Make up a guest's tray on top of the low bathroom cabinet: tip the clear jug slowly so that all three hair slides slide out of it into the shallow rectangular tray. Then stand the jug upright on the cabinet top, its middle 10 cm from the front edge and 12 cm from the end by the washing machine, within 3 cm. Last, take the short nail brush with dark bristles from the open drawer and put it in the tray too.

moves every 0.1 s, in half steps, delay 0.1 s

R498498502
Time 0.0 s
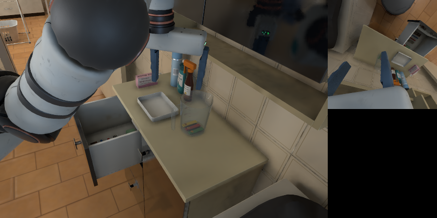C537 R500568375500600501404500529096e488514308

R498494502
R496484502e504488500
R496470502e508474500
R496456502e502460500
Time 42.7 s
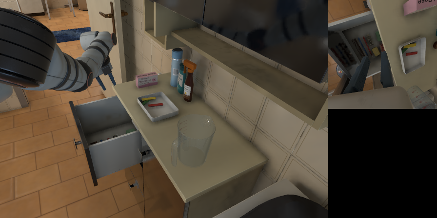C537 R450627465521595523585471544036e445572385

R498514498e500516502
R498522498e500526502
R500530498e500534502
R498540498e502536502
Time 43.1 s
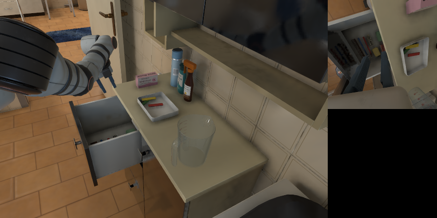C537 R450631465521595523585471544036e445575385

R498546500e502534502
R498542500e502536502
R500540498e500540500
R498538498e500538500
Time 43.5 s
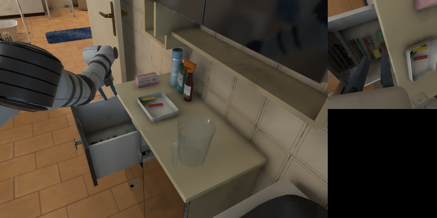C537 R450641466521595523585471544036e446583386

R498534498e500536502
R498534498e500536502
R498536498e500536502
R500534498e500536502
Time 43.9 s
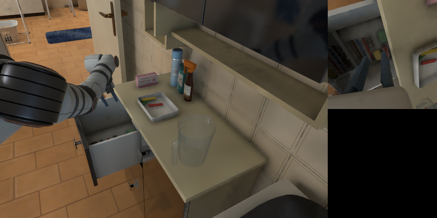C537 R450651465521595523585471544036e446594386

R500534500e500536502
R498534498e500538502
R498534498e500538500
R498536498e500536502
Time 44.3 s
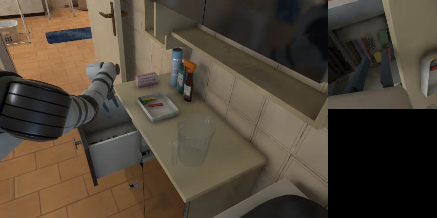C537 R450657465521595523585471544036e446600386

R498536498e500536502
R500536500e500536502
R500536500e500538502
R498536498e500540500
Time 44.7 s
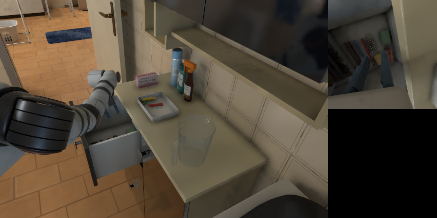C537 R450666465521595523585471544036e446608386

R498534498e500538500
R498534498e500536500
R498534498e500536502
R498538498e500536502
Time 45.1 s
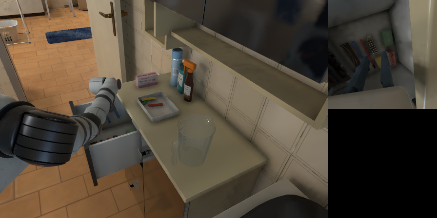C537 R450674465521595523585471544036e446616385

R500536500e500536502
R500534500e500538502
R498538498e500540500
R498536498e500540500
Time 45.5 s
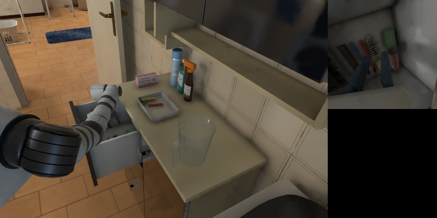C537 R450682465521595523585471544036e446625386

R498538498e500538500
R498536498e500536502
R500534498e500536502
R500534500e500536502
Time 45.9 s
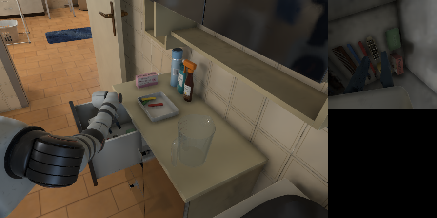C537 R450692465521595523585471544036e446635385

R500532500e500538502
R498526498e498540500
R498516498e498528500
R498508498e500512500
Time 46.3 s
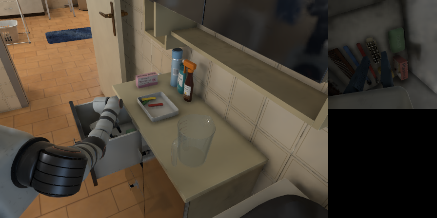C537 R450698465521595523585471544036e445642385

hold
hold
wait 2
R500508500
R502518500
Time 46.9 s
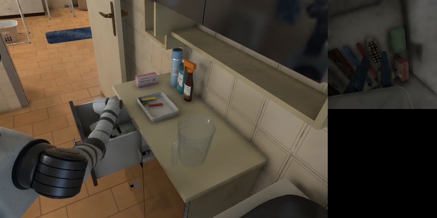C537 R450698465521595523585471544036e445643385

R504526498
R504530498
R502528500
R498524500
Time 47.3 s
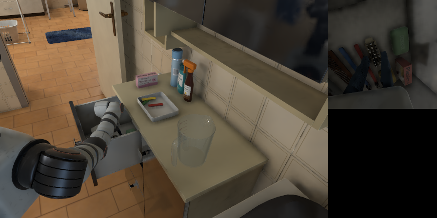C537 R451705465521595522585471544036e447642387

R498520498
R500512500
R500506500
hold
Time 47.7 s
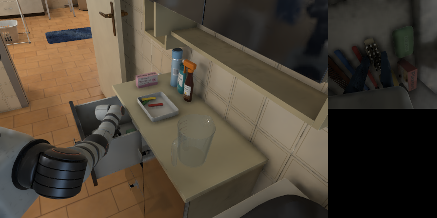C537 R451708465521595523585471544036e448640388

R498498498
R498498498500500500488
hold
R498500498
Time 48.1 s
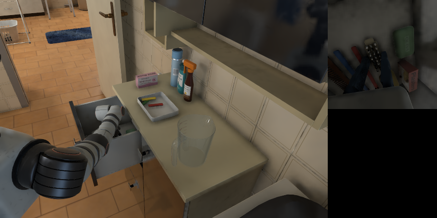C537 R451708465521595523585471544036e448640388

hold
hold
hold
R498496500500500498490
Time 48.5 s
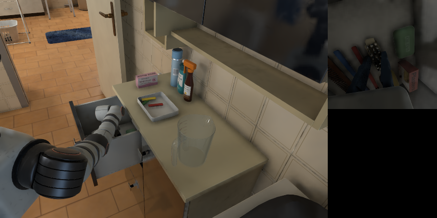C537 R451709465521595523585471544031e448640387

R498490498
R498480498
R498472498
R498462498
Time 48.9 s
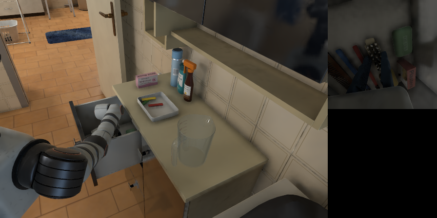C537 R451706465522595523585470544031e447642387

R498460498500500500500
R498466498
R498478498
hold
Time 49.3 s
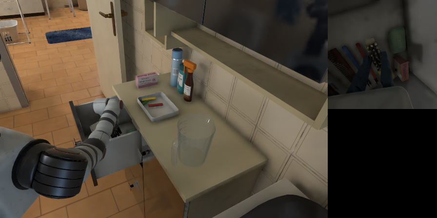C537 R450698465521595522585471544031e445644385

R500496500
hold
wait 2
R498494498
R498482498e500486500
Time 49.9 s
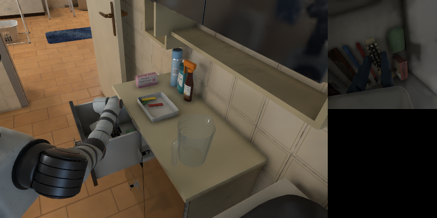C537 R450697465522595522585470544031e445643385

R498470498e500470500
R498462498e502460500
R500454498e500458500
R500448500e500458500
